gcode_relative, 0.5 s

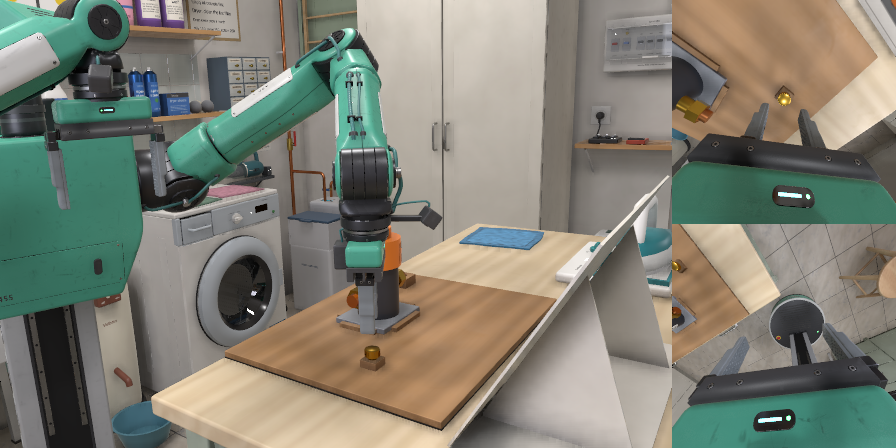R 420 61 292, 0 0 -100, 0 -100 0, 110. L 571 355 88, -1 1 -100, 76 -65 -1, 44. Camera 1206 -100 413, -82 52 -23, 55 84 -5

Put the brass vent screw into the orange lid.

T1 G91 G1 X-0.3 Y-0.1 Z0.1
T2 G91 G1 X1.2 Y0.5 Z-8.9 A0.0 B0.0 C2.1 S44.2
